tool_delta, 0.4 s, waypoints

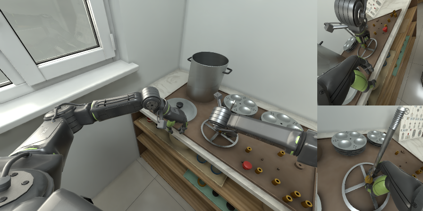R 303 532 404, -9 91 40, 99 10 -1, 22, tips 15 34 124, 24 70 125, 6 70 125, -10 40 59, -21 40 54. L 77 492 361, 0 100 0, -98 0 -20, 24, tips 15 -27 124, 24 -66 125, 6 -66 125, -10 -40 66, -21 -39 60. Base. Camera 1439, 0 68 73, 100 0 0

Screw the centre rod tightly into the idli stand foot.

R502499499466508574485t502512496i499494499m500494498r500501498l500501498 L500500500500500500501t500500500i500500500m501500500r500500500l500500500 B500500500
